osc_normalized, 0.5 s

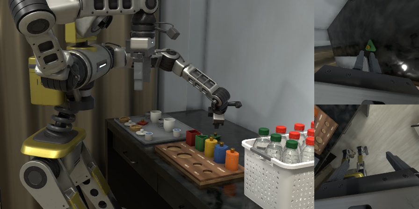R 304 -265 391, 0 0 -100, 0 -100 0, 110. L 525 417 84, -3 65 -76, 3 -76 -65, 17. Base. Camera 485 -1259 576, -14 96 -24, 99 14 2

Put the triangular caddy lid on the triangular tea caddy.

[0.000, 0.000, 0.000, 0.000, 0.000, 0.000, -1.00, -0.002, 0.136, 0.052, -0.514, -0.034, -0.002, 0.69, 0.000, 0.000, 0.000]
